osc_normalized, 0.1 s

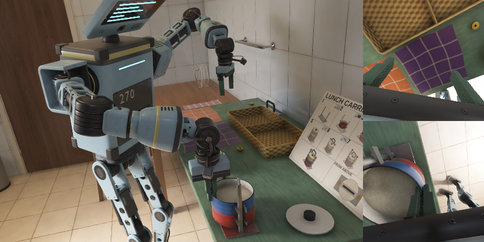R 551 -280 950, 0 1 -100, -80 -60 -1, 3. L 365 352 1090, 0 0 -100, 0 -100 0, 110. Base. Camera 881 -938 1482, -49 79 -36, 87 49 -11

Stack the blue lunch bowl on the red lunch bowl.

[-0.006, 0.007, 0.000, 0.000, 0.000, 0.000, 1.00, 0.000, 0.000, 0.000, 0.000, 0.000, 0.000, -1.00, 0.000, 0.000, 0.000]
